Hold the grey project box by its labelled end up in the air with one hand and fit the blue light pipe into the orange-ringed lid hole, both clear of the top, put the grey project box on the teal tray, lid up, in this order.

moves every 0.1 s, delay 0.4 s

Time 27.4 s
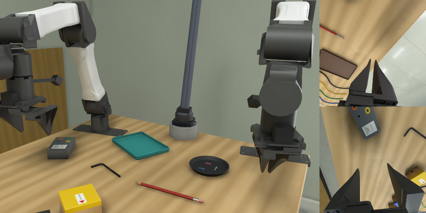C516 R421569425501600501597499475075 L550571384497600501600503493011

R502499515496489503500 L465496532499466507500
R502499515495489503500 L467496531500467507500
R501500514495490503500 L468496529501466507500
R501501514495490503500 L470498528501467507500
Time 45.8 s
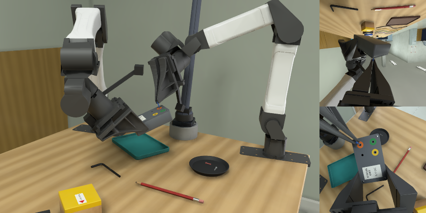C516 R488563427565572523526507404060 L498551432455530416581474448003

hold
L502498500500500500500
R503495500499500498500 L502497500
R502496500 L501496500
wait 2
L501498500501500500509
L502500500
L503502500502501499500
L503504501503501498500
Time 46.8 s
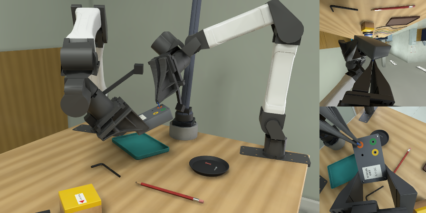C516 R489563426566572523526507404060 L498551432456530416581474448003

L504506501503502496500
L505508502504502495500
L507511503504503494500
L507512503505503493500
L507512503
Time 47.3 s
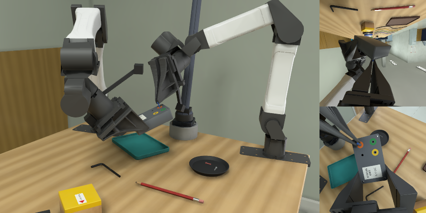C516 R489563426565572523526507404060 L498551432456531416581474448004

hold
R503495500500501498500
hold
hold
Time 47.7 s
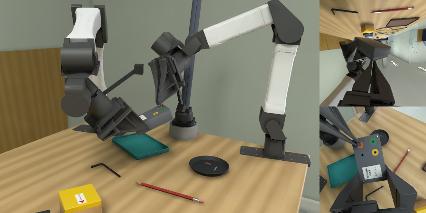C516 R488563426565572523527507404060 L498552432456533417580473447004

L506508501503501495512
hold
hold
hold
L502502500
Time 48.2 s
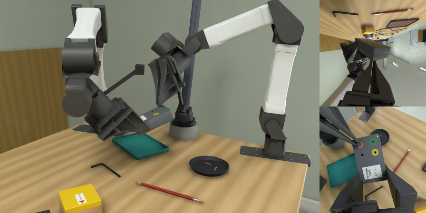C516 R489563427565573523527506404060 L498553432455534417580473446005

R502495500500501498500 L498498499500500499500
R502496500500500499500 L495493498499500500500
R502497500 L492491497
L491489496
L490489494500500500500
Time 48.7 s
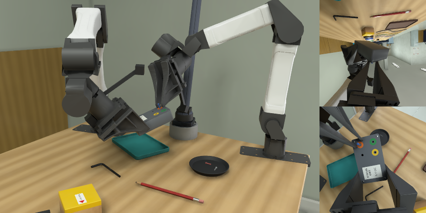C516 R489563427565573523527506404060 L499554433456536418579471445016

L491491494
L492493495501500499500
L492495497501500499500
hold
hold
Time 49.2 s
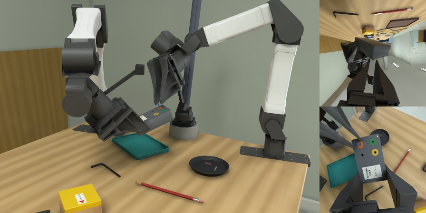C516 R489563427564573523527506404060 L498551432456535417579472446016

L499501499500500499500
L500500499500500500500
hold
L500499500500500501500
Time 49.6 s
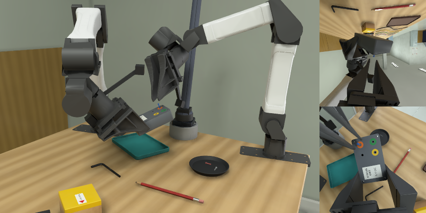C516 R489563427564573523527506404060 L496549431456534417580473446016

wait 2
R503495499500501497500 L502501500501500499484
R505493499 L503502500501501498500
R505493499500501496500 L504502501501501497500
R506492499 L505503501501501496500
hold
R505492499500501496500
R505493499
hold
R504495499 L501499500501500500500
R503496499499500498500 L500497499501500501500
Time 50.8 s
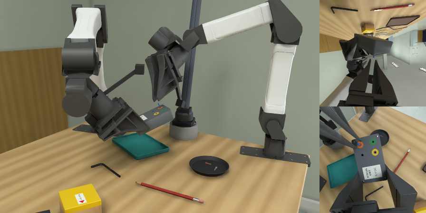C516 R489563427565572523527506404060 L497550431456535417579471446000

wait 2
R503493500501501497500 L502500501501501499500
R504489500502502495500 L504503502502502497500
R504485501504503493500 L506507503503503494500
R505482501504504491500 L509512503503503491500
R506477501505505489500 L512517504504504489500
R507472500505506486500 L515523504505504485500
R508465500506507484500 L519528506505505482500
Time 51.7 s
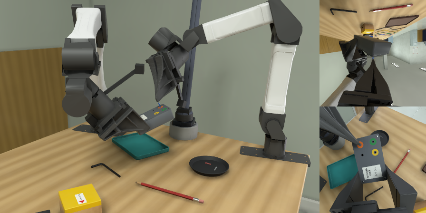C516 R489562427566572523527506404060 L498550431457536417579471446000

R509459500506509481500 L523533507506506479500
R510455499506509480500 L525537507507506477500
R510452498507510479500 L528540508507506475500
R510451498506510479500 L528541508507506475500
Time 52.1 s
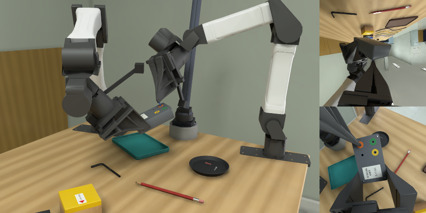C516 R489562427567570524526507404060 L499551431457538418577468445000

R510452498506510479500
hold
hold
L523536507
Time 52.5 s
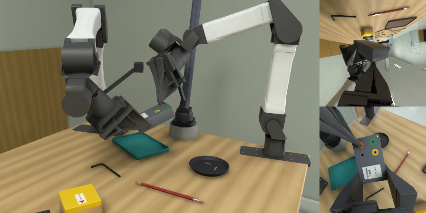C516 R489560427569568524526508404060 L500552431457540419575466443000

hold
hold
R506472499503505488500 L514521502504502487500
R503487500501502494500 L506508499501499494500
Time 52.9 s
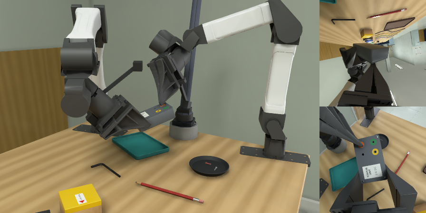C516 R489560427570568524525508404060 L500553432458541419574464443000

R502493500500501497500 L503499500500499497500
R501496501500500499500 L501493502499498498500
L501491505499499499500
R500497501 L501489507
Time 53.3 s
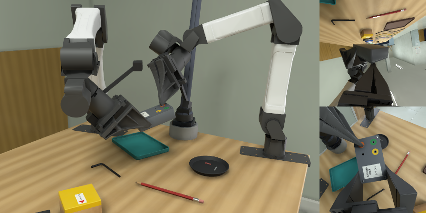C516 R490560427570568524525508403059 L500553431458541419574464443000

L500490507
L501492507499500500500
L502495504499500500500
L503498502499500500500
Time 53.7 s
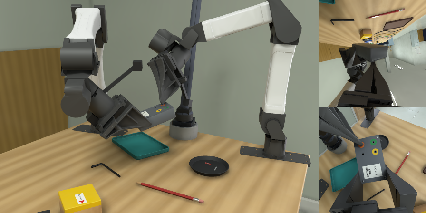C516 R490560427570568524525508403059 L500551432459542419575464444000

hold
L502498500
hold
hold
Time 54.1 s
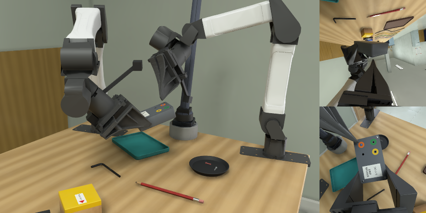C516 R490560427570568524525508403059 L501549434458542420574465443000

R495507502497497501500 L505493498503498502500
R490517502495494504500 L508487496506496504500
R485524504492491506500 L510480492509492507500
R481529506490489508500 L510471489511490511500
R481527510488486509500 L510465483513486516500
R484523514487483509500 L510464480513485518500
R487519518487480508500 L509466478514484519500
R490516521488479507500 L507469478513484520500
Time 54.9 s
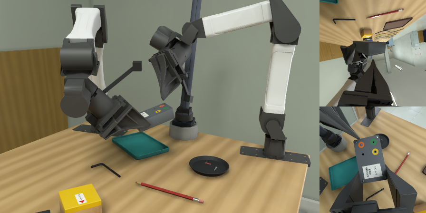C516 R488563427567571523529504404059 L502547432461544419578469445000

R493513527491477506500 L505471479513484521500
R496510533494476506500 L505471480512484522500
R498507535495476505500 L506470480512484524500
R499505537495476505500 L506468479511484525500
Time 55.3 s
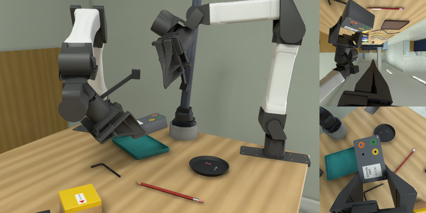C516 R484569431558578525542498410059 L503537425465546418589488456000

R499503537496476504500 L507466479510485525500
R499502537496475504500 L506464479510485526500
R498502536497475503500 L505464478509485526500
R497502537497474503500 L504464478508485526500
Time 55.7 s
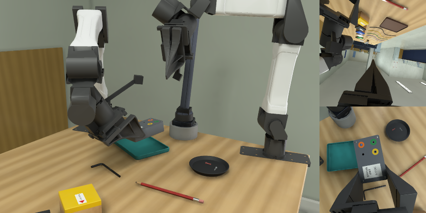C516 R484573439548581533560496420059 L504530418470548417595509470000

R496501537498473503500 L502471476508485524500
R496500537498473503500 L499477474508485522500
R495499536498472503500 L498477473507486523500
R494499535498472502500 L498476471506486524500
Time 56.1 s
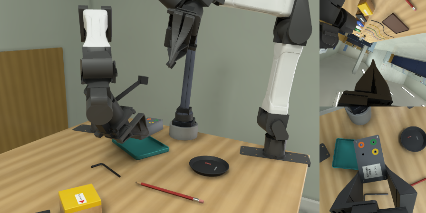C516 R485575448538584540576496436059 L505521410472547416594532486000

R493499533498471502500 L499474470506486525500
R492500530499471502500 L499472468505485526500
R491502528500470503500 L500470467504485526500
R491505524501470503500 L502472468504485525500
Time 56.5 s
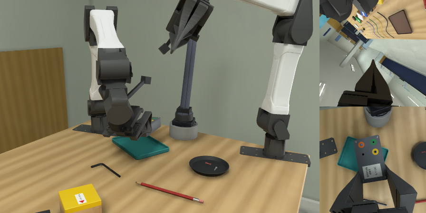C516 R486576455527585545588496453059 L506515403475546415587549500000

R492505518500470503500 L506479469504485521500
R494504511499470502500 L510487469505485518500
R494504505498470502500 L513493469506485516500
R495503499497470501500 L515498468506485514500
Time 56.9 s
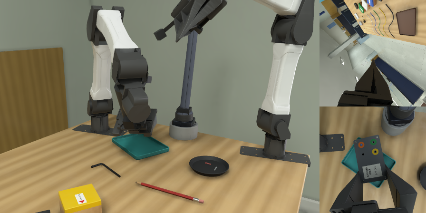C516 R486577464512586549598497482059 L509507393479544412573567516000

R496504495496470501500 L517504469506486512500
R496506493497470502500 L517509469507486509500
R499509489496472502500 L517519471508487506500
R503512485496474502500 L516529472510487502500
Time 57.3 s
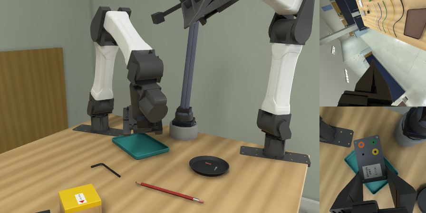C516 R486578467498588548600497508059 L513503383486543411558577528000

R505513484497478501500 L514532476510489500500
R505513484497482501500 L513531481509491498500
R504511487498487501500 L509526487507494498500
R502509489499491501500 L507520492506496499500
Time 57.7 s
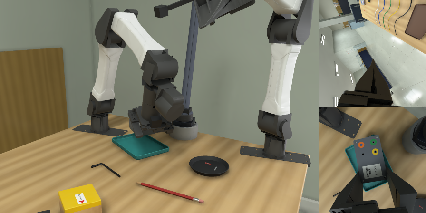C516 R486580465486590542594499533059 L519505374496547412547579539000

L504517496
L502513498
R500500498500498500500 L501505500502499499500
R500498501501499500500 L501497501500500500500
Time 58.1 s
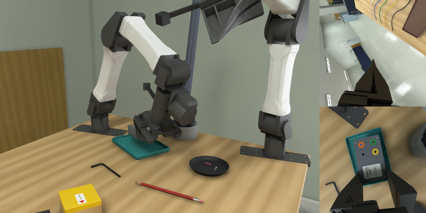C516 R488583462481590539589500545059 L523510369502551414545576546000

R500497502 L501495501499500500500
hold
hold
R498504501501498501500
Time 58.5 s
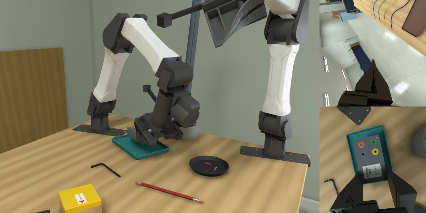C516 R488584461479590538588500547059 L523511369503552414544576547000

R496510501501496503500
R495516501502496503500
R493521502503495504500
R492524504504496505500
R493524505
R494521504503497504500
R495518503
R496515502
R496513501
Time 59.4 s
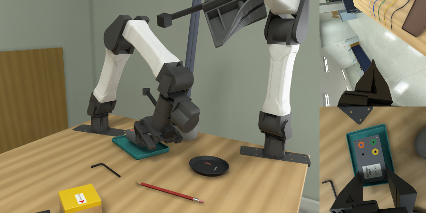C516 R487588462476589540587502549059 L523511369503552414544576547000

R497514500
R498514499500498501500
hold
hold
